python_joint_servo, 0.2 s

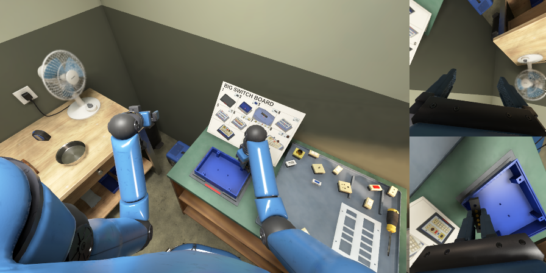R joints -17 20 86 0 -106 -23, 534 -80 101, 0 0 -100, -64 77 0, 17. L joints 17 6 133 0 -87 0, 542 359 319, 75 23 -62, -30 96 0, 94. Torso joints 737. Base. Camera 102 16 854, 58 13 -80, 21 -98 0
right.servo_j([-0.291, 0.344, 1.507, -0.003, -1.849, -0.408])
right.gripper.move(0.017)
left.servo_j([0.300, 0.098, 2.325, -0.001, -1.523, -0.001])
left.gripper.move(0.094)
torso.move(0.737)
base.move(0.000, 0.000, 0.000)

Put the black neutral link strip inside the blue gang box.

right.servo_j([-0.407, 0.360, 1.467, 0.003, -1.824, -0.600])
right.gripper.move(0.000)
left.servo_j([0.301, 0.098, 2.325, 0.000, -1.523, -0.002])
